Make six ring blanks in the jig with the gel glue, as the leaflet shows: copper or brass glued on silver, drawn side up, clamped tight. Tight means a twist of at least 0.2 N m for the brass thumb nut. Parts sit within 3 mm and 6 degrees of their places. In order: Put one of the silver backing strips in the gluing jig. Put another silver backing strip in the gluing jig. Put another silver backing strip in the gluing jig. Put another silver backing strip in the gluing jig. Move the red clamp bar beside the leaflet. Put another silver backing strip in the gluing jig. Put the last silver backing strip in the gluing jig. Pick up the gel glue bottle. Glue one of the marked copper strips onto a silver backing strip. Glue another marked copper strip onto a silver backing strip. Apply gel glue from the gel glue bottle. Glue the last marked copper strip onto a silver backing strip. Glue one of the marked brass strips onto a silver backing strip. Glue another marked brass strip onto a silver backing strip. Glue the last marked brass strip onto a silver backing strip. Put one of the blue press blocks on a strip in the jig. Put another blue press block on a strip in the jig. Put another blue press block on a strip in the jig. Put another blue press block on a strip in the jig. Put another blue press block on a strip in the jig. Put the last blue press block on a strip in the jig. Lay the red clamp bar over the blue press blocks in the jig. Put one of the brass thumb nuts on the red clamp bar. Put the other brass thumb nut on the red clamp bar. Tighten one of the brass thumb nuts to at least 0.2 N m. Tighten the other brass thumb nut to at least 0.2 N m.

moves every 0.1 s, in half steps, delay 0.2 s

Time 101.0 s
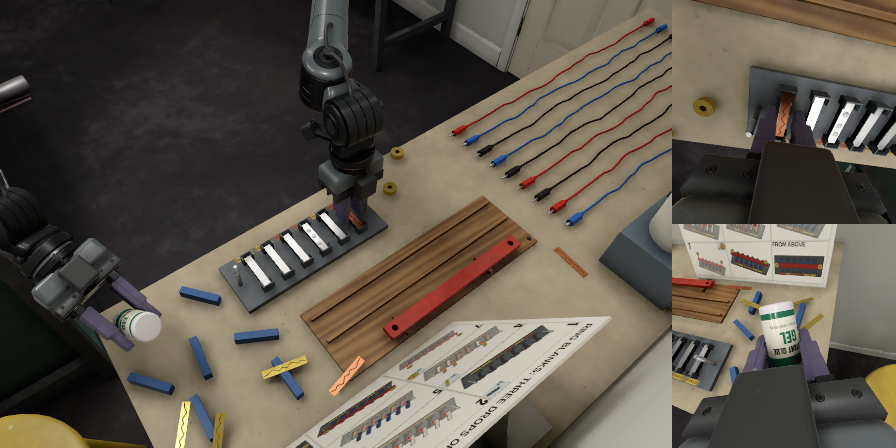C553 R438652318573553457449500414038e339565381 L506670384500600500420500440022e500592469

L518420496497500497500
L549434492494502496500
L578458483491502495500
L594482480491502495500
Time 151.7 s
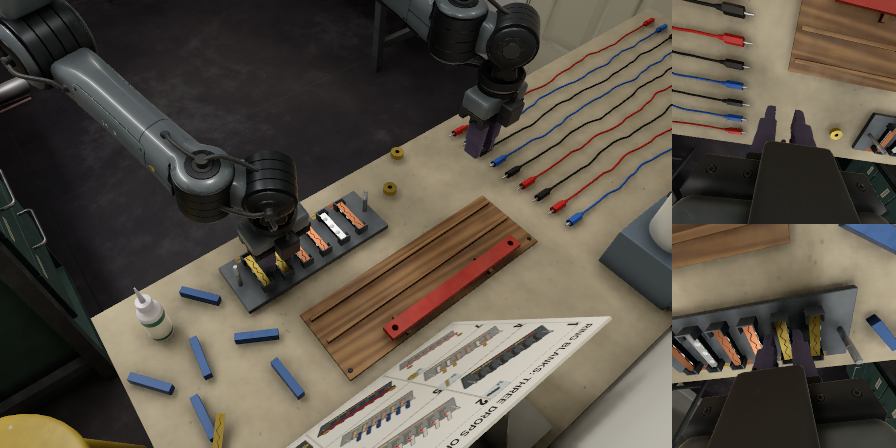C553 R476673361495599514420504440022e406594392 L562655407500600500420500440022e499592467

R498464486498504501500
R492458458495510504500
R486466428494516507500
R483482407491522510500
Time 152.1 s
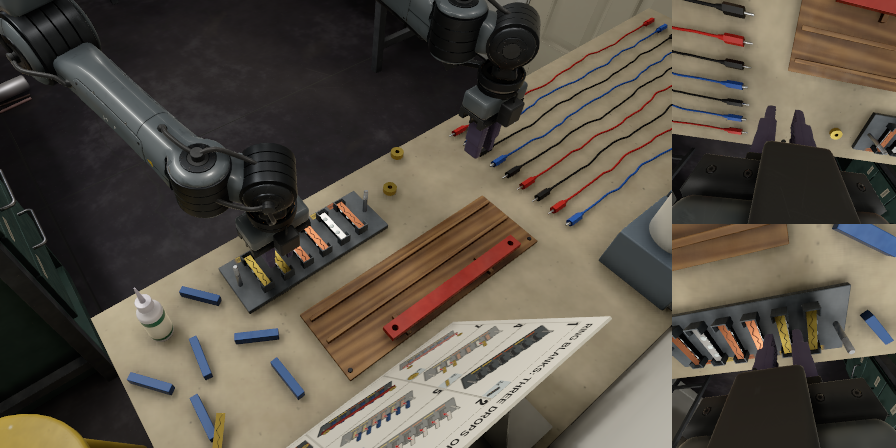C553 R475667358494599513419503442022e408593395 L562655407500600500420500440022e499592467

R481494397490524513500
R479498393490526511500
R479500393491526510500
R477500394491526510500
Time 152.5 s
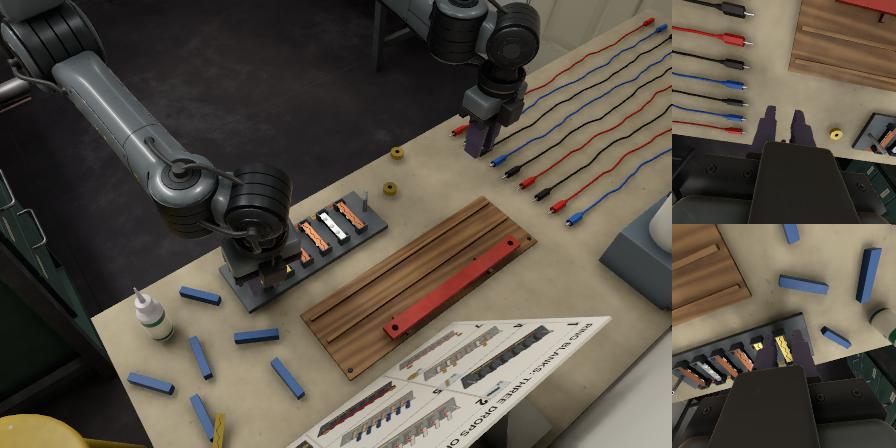C553 R472663337489599508410493456022e412592384 L562655407500600500420500440022e499592467

R479498393490526511500e513476416
R480498395490526511500
R481500397489526509500
R482504401489524509500
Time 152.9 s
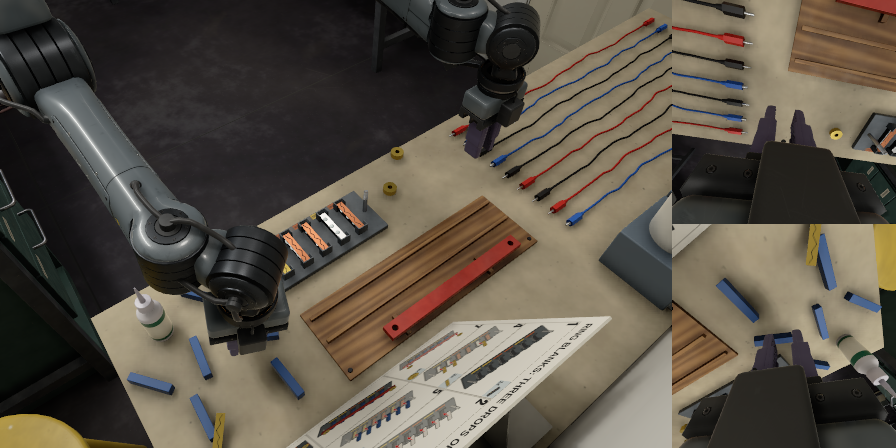C553 R468663314481598504404483476022e415587366 L562655407500600500420500440022e499592467

R483510418491520508500
R489514441493514505500
R493514468497508503500
hold
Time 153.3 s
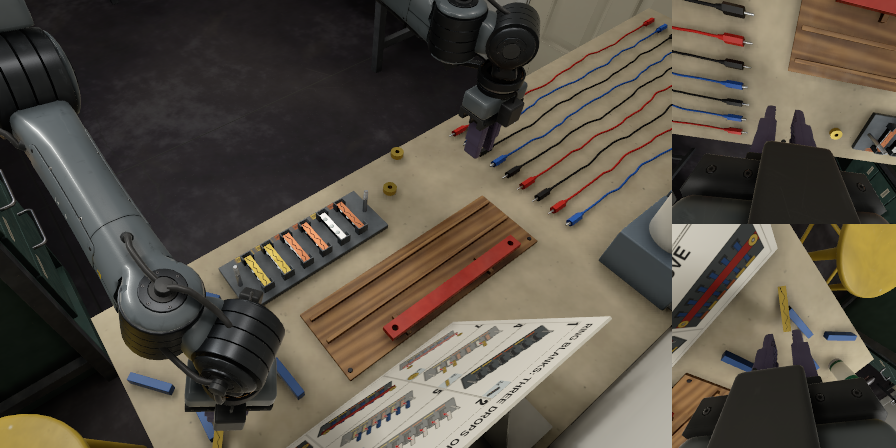C553 R464665294475597501403475494022e420578351 L562655407500600500420500440022e499592467

hold
hold
hold
R497512499500498500500
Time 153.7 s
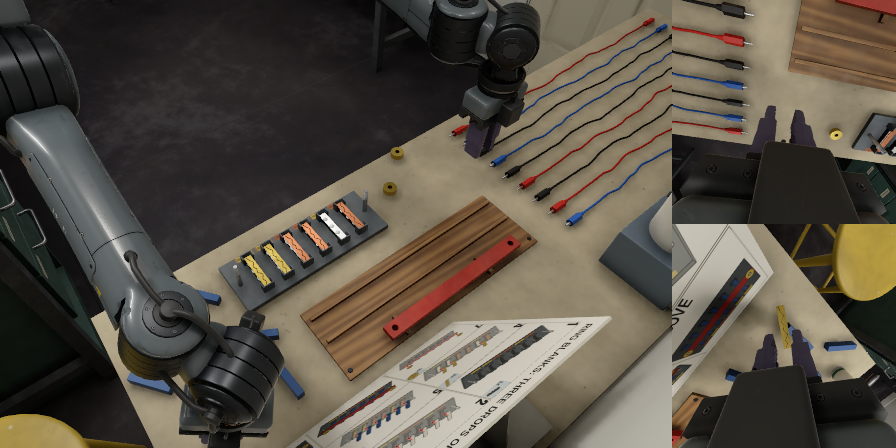C553 R464666291474597501403474497022e421577350 L562655407500600500420500440022e499592467

R493526499
R493530499500498500500
R494528501
R495524502500498500500
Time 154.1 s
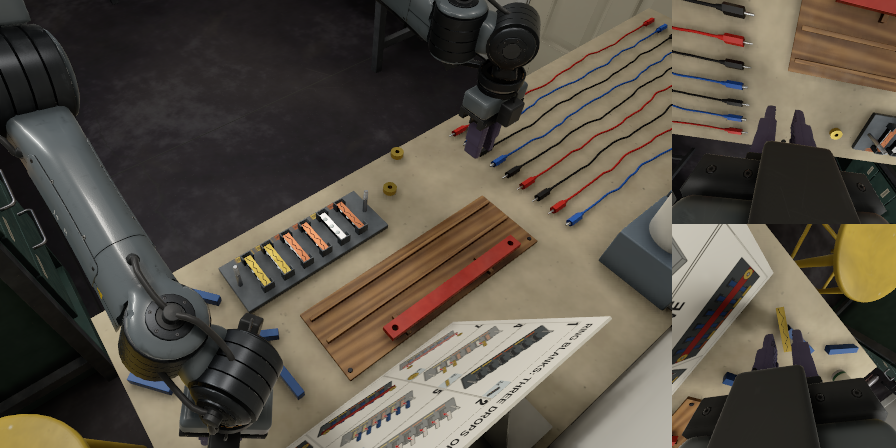C553 R463670291474597501403474496022e423576348 L562655407500600500420500440022e499592467

R496518500
hold
R500502500
hold
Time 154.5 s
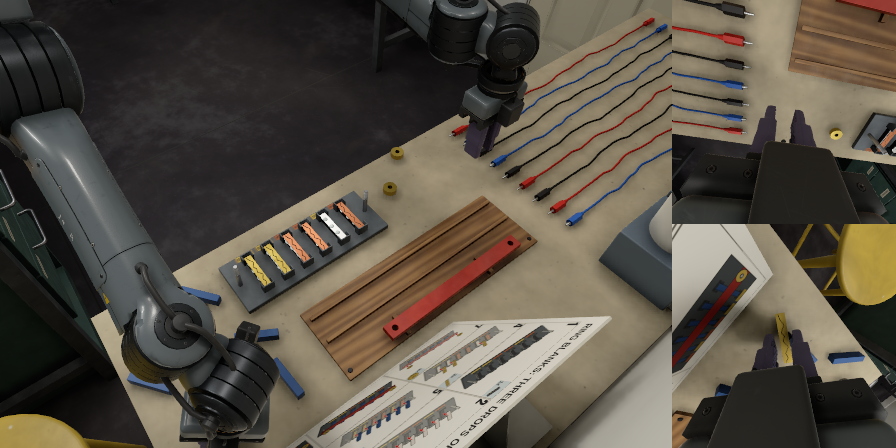C553 R461674291474597501404474495022e425574347 L562655407500600500420500440022e499592467

hold
R500500500500500500478
hold
hold
hold
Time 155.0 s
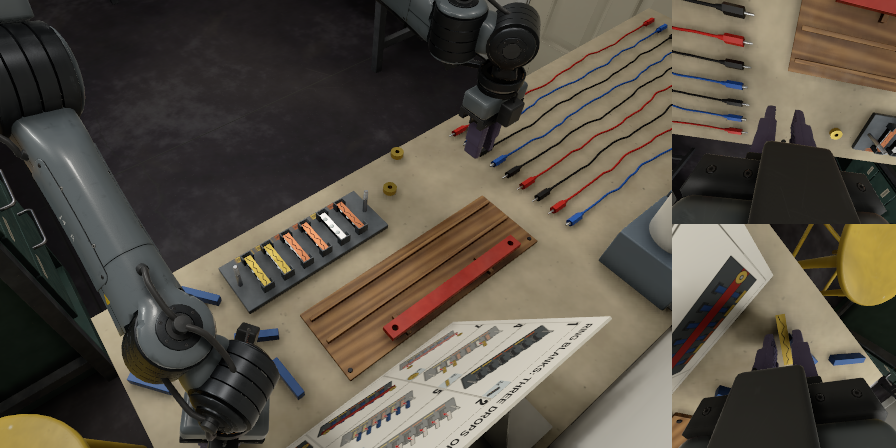C553 R461674291474597501404474495022e424575347 L562655407500600500420500440022e499592467

hold
hold
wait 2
R501484502
R503470507
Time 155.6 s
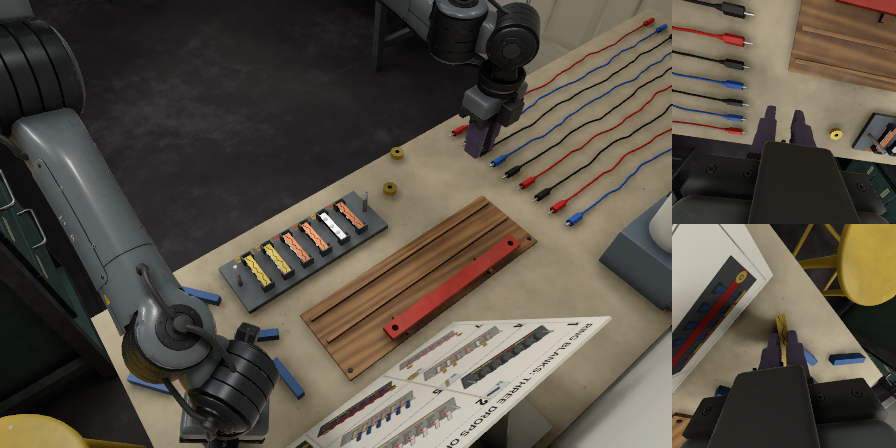C553 R461674291474597501404474495011e424575347 L562655407500600500420500440022e499592467

R511466530498494496500
R525468557495488493500
R534482581494484492500
R538494592493482490500
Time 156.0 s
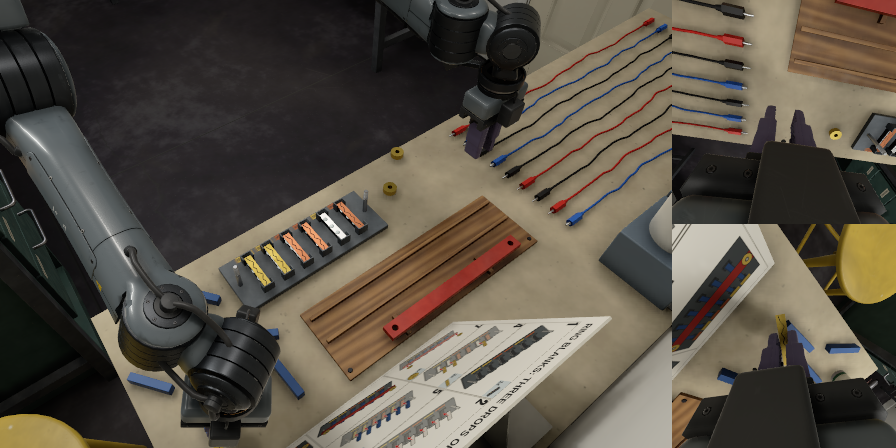C553 R464667298477597497403477491011e416582356 L562655407500600500420500440022e499592467

R542500595491480489500
R543502597490480487500
R543502597492480486500
R543502597493480488500
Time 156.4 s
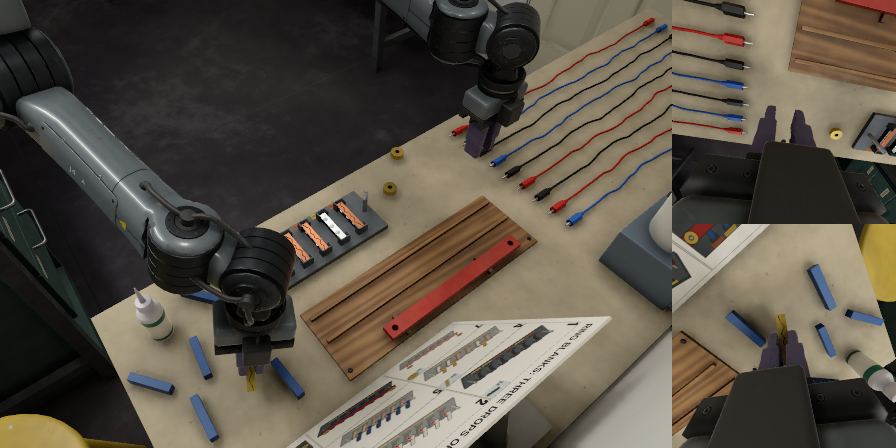C553 R473666319487598488404484478011e407589369 L562655407500600500420500440022e499592467

R542502595493478488500e469502509
R544500594493478488500
R543500593493480488500
R545500596493480488500
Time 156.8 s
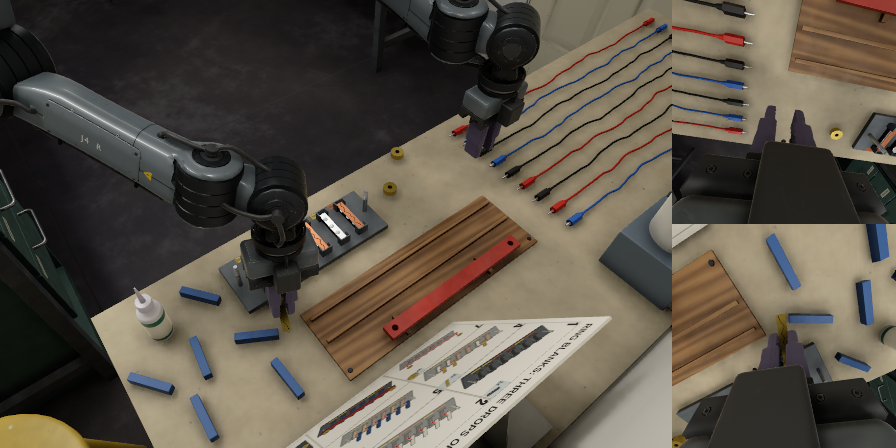C553 R482666340498598480408491463011e400590372 L562655407500600500420500440022e499592467

R543500597492480486500
R542500595492480486500
R539500594493480488500
R539500588493480490500
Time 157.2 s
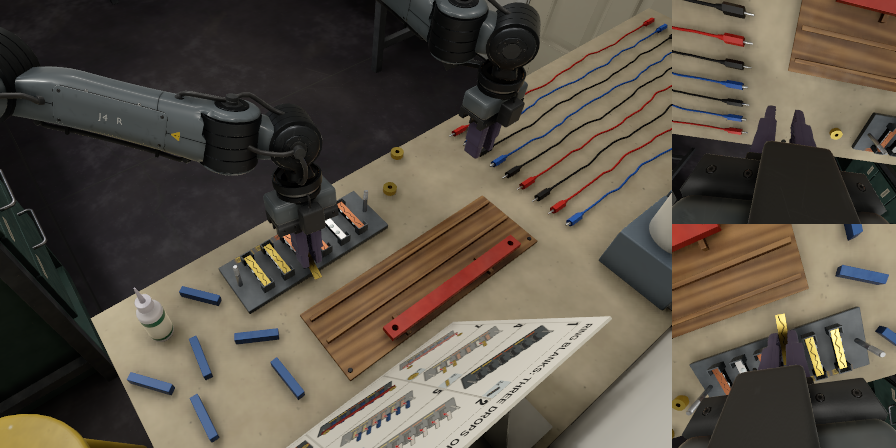C553 R492666362511596475414497450011e399589368 L562655407500600500420500440022e499592467

R531498570494484492500
R521498548498490495500
R510500524
hold
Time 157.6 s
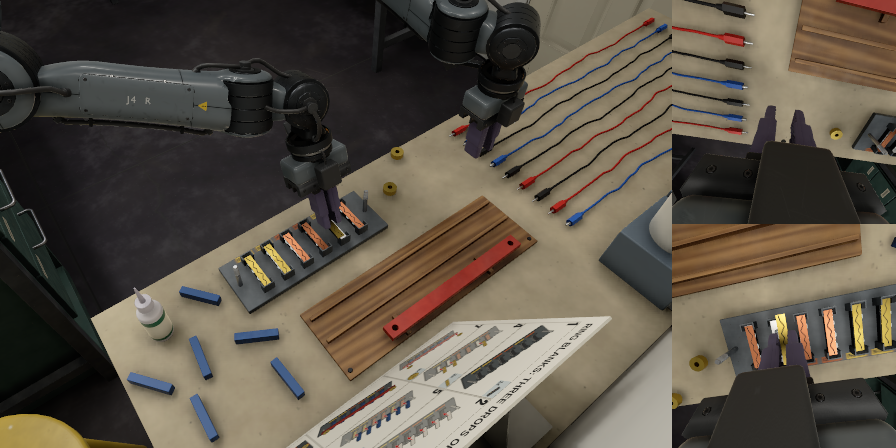C553 R498666377520594473420500440011e405587364 L562655407500600500420500440022e499592467

hold
hold
R500508500497500497500
R500516500493500494500
R500518500
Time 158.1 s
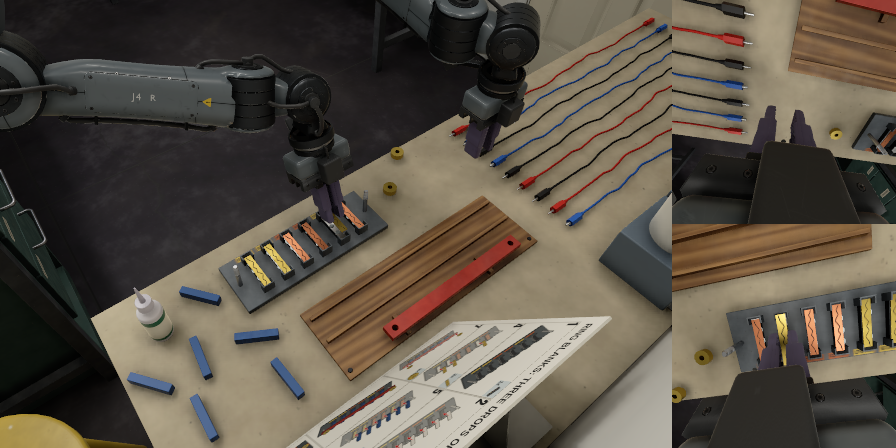C553 R499666378521594473420500440011e406587364 L562655407500600500420500440022e499592467

R500516500e510496493
R500514500
R499514498
hold
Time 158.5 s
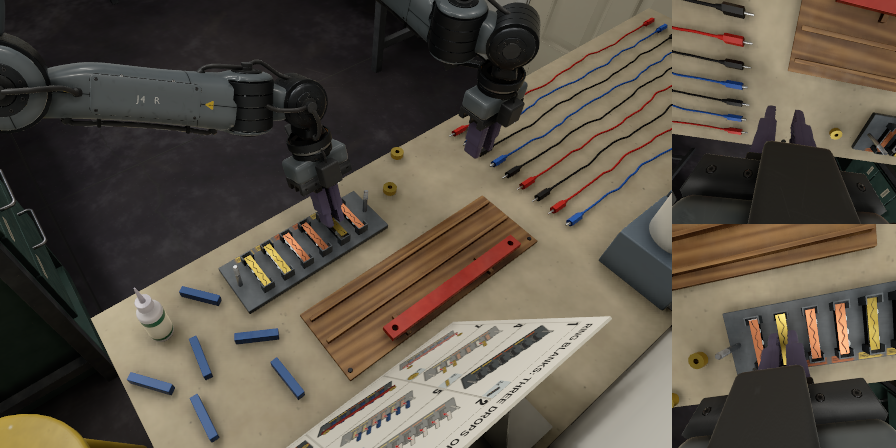C553 R499670378523593470420500440011e408586362 L562655407500600500420500440022e499592467

hold
hold
R500502500500500500514
R500502500500500500511
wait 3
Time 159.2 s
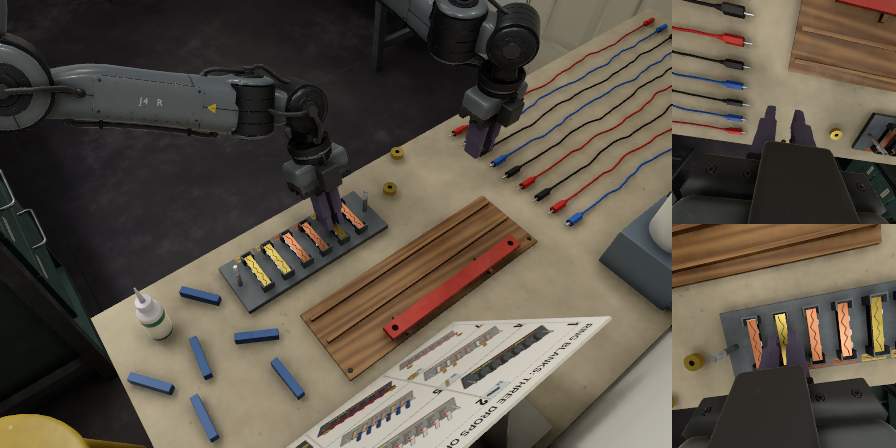C553 R498672378523593470420500440011e408586362 L562655407500600500420500440022e499592467

hold
R499492498
R498478496
R496474480
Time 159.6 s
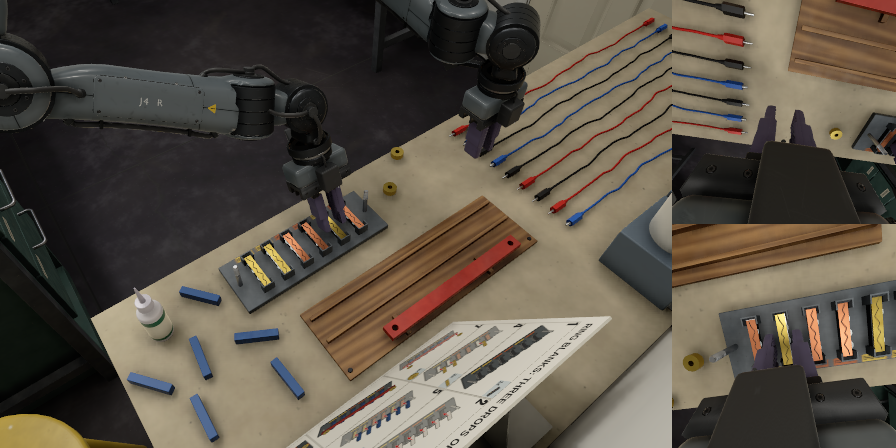C553 R498672378523593470420500440022e408586362 L562655407500600500420500440022e499592467

R490478452
R485486426504500505500
R480494410510500509500
R476500406514498511500
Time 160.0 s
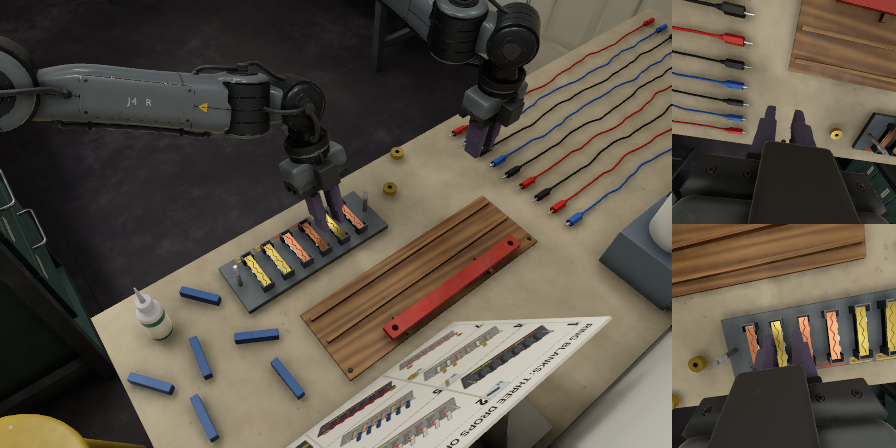C553 R497667371522593471420500440022e402586361 L562655407500600500420500440022e499592467

R475502404516498511500
R475502404516500511500e509506511
R475500404514502511500
R476498401514500511500
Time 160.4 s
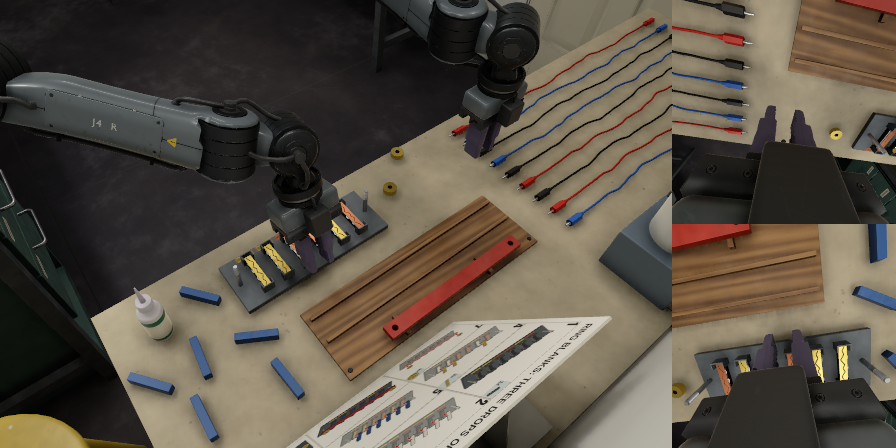C553 R492667350515597481421500439022e399588365 L562655407500600500420500440022e499592467

R475500404516500512500
R476500406515500513500
R478500409514500511500
R481502423510500509500
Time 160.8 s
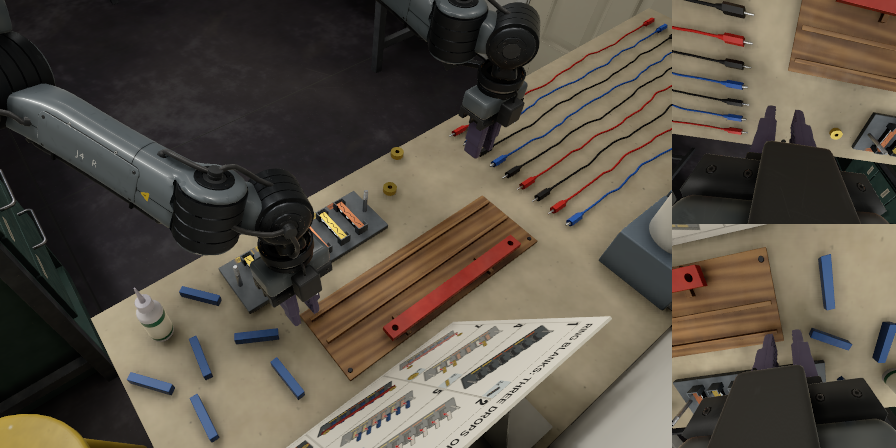C553 R486667328506600493421500439022e409586361 L562655407500600500420500440022e499592467

R487506445506500504500
R492508466503500503500
hold
R501500497
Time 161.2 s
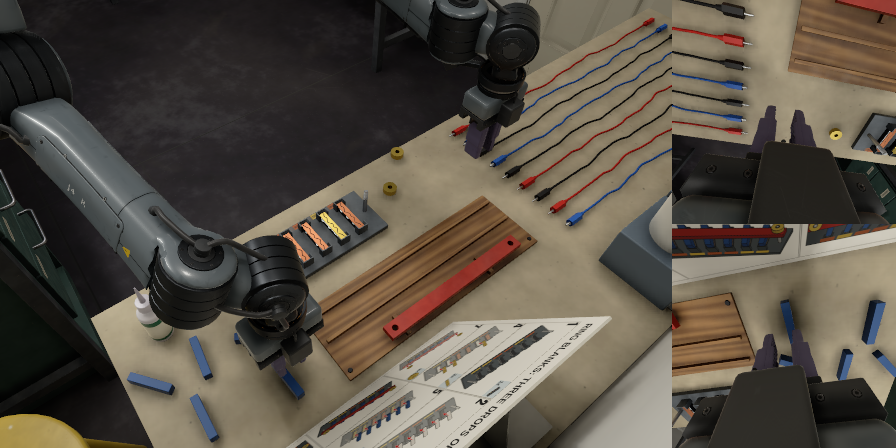C553 R483668313501600500421501439022e416581354 L562655407500600500420500440022e499592467

hold
hold
R500512500500496500500
R500526500500494500500
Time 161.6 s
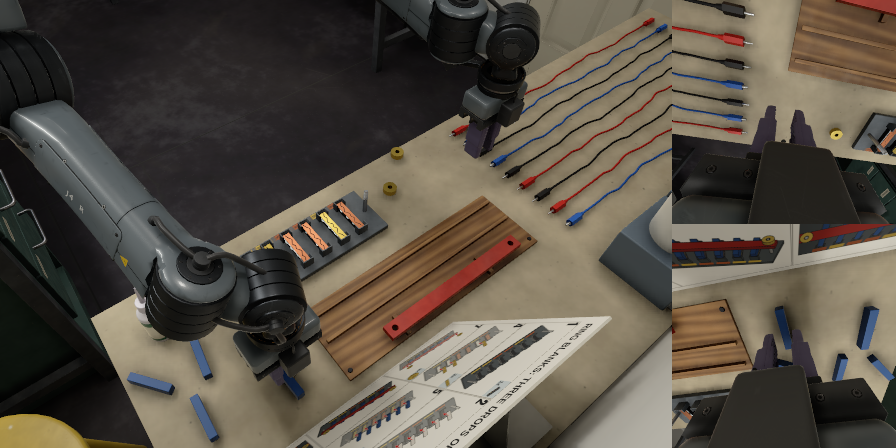C553 R483668312500600500421500439022e417581353 L562655407500600500420500440022e499592467

R500532500500494500500
R500532500499494498500
R500526500
R499518498
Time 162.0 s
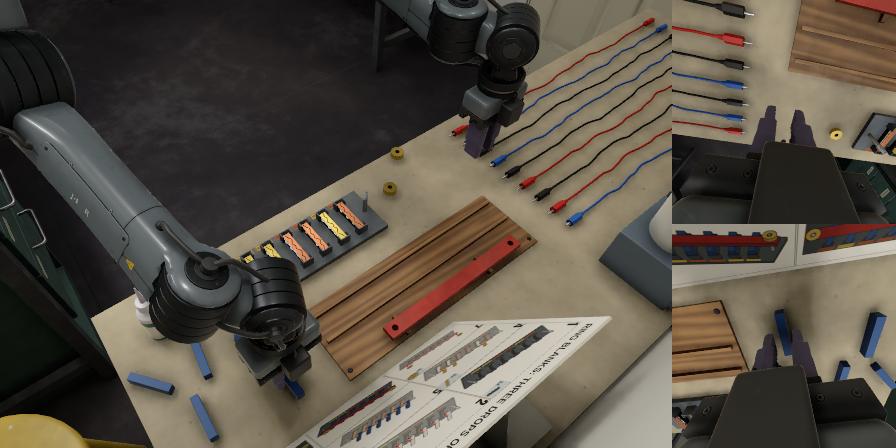C553 R483674312500600500423500436022e418580352 L562655407500600500420500440022e499592467

R502510499498500501500
hold
hold
hold
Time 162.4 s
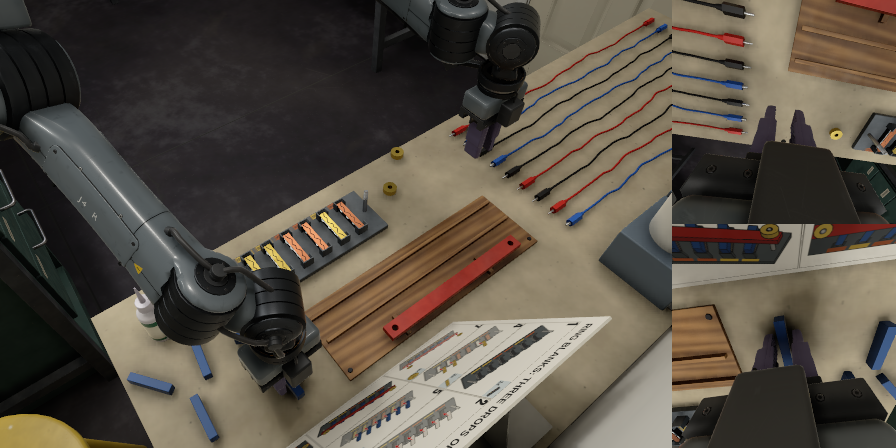C553 R483677312500600499424500435022e419579352 L562655407500600500420500440022e499592467

R499500498500500500478
hold
hold
hold
hold
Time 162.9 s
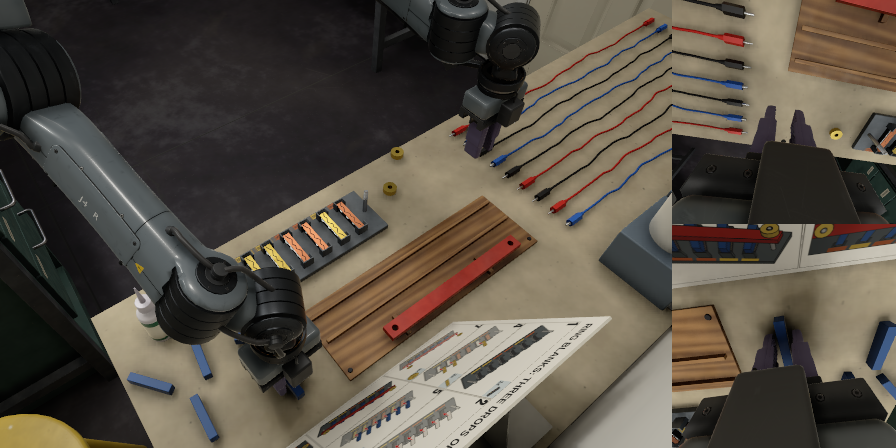C553 R483677312500600499424500435015e419579352 L562655407500600500420500440022e499592467

hold
R500498500
R501486502
R500474504
R501460517e483506505
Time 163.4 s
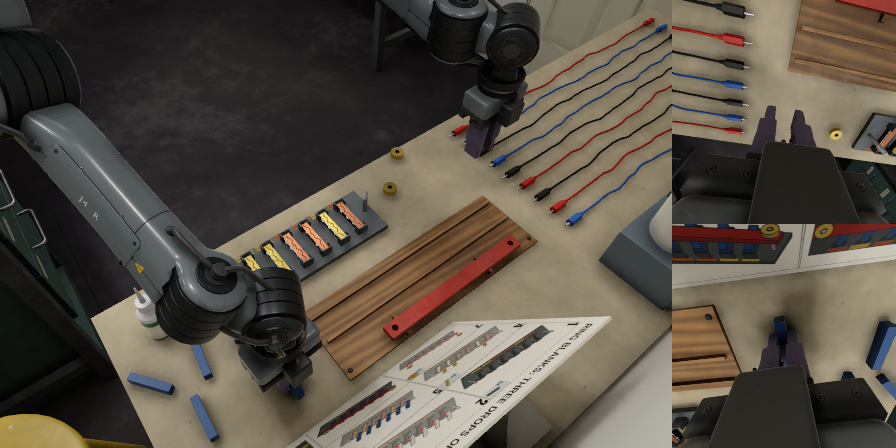C553 R483677312500600499424500435011e419579352 L562655407500600500420500440022e499592467

R506452533e483514516
R510464557500502500500e485524535
R512482582503504501500
R507494595500504500500
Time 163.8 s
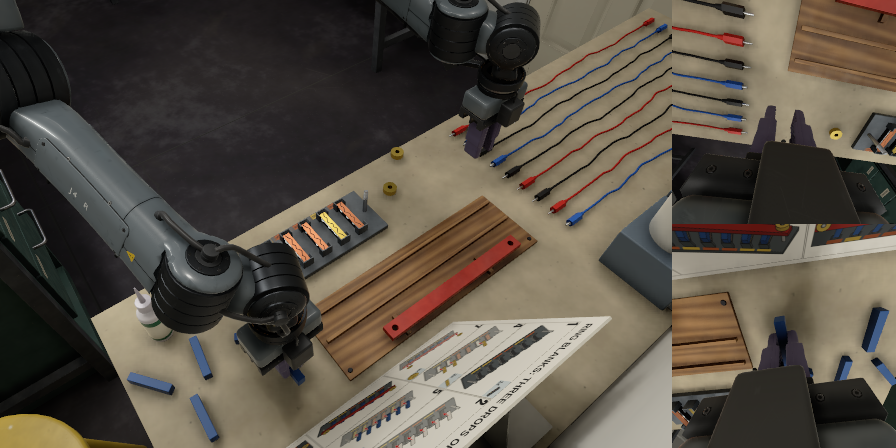C553 R484667317501600499424500435011e414583357 L562655407500600500420500440022e499592467

R495498594500504500500
R471502589500504500500
R457502580500504500500
R444502571
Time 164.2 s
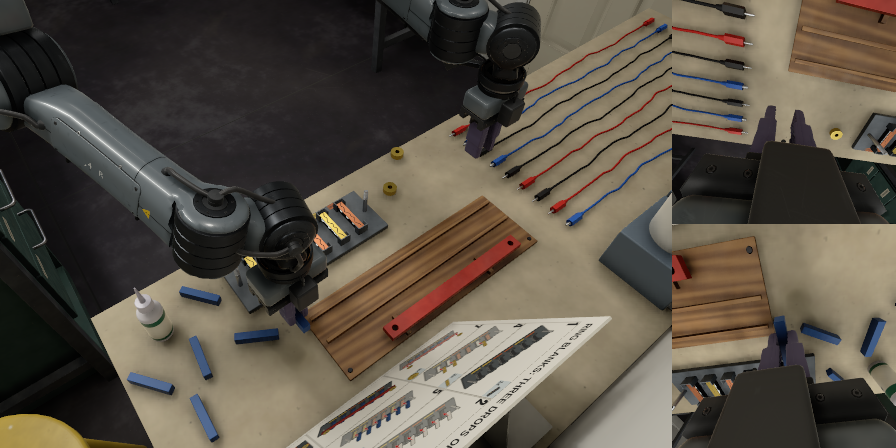C553 R483666338501600499422500438011e407589370 L562655407500600500420500440022e499592467

R439502560500502500500
R450502546
R468500532501502502500
R487500515e487500506
